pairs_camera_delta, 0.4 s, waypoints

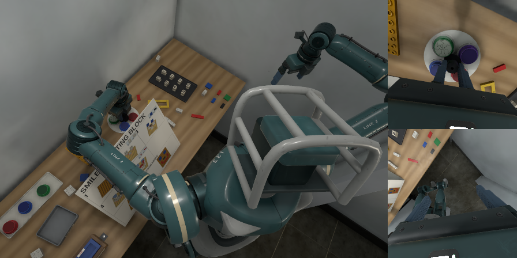R 350 -188 911, -15 43 89, 92 -27 29, 110. L -327 -64 1121, -15 43 89, 46 -77 44, 26. Base. Camera 1061, 15 -43 -89

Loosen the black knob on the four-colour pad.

R: position x=-1 y=-1 z=+0 rotation rx=-0.1 ry=+0.0 rz=+0.0 | L: position x=-1 y=+2 z=+5 rotation rx=+7.7 ry=-21.7 rz=-46.3 grip=-26 | base forward=+0 left=+0 turn_left=+0.0
